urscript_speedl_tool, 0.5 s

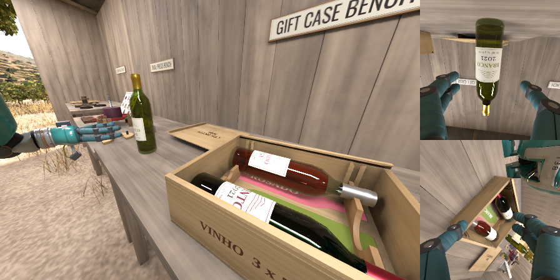R 374 37 124, -67 75 1, -71 -63 -33, 79, tips 0 -48 145, 12 48 146, -12 47 147. L -350 136 486, 75 0 67, -67 0 75, 108, tips 0 63 146, 12 -62 147, -12 -62 147. Base. Head 44 21. Camera 256, 0 35 94, 100 0 0

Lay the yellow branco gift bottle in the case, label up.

speedl(in_tool([0.000, 0.000, 0.000, 0.00, 0.00, 0.00]), a=5) # right
rq_move(96) # right
set_thumb([0.000, 0.000, 0.000]) # right
set_index([0.000, 0.000, 0.000]) # right
set_middle([0.000, 0.000, 0.000]) # right
speedl(in_tool([-0.002, -0.006, 0.041, 0.02, 0.00, 0.00]), a=5) # left
rq_move(60) # left
set_thumb([0.000, -0.012, 0.000]) # left
set_index([0.000, 0.009, 0.000]) # left
set_middle([0.000, 0.009, 0.000]) # left
set_base([0.000, 0.000, 0.000])
set_head([0.00, 0.00])
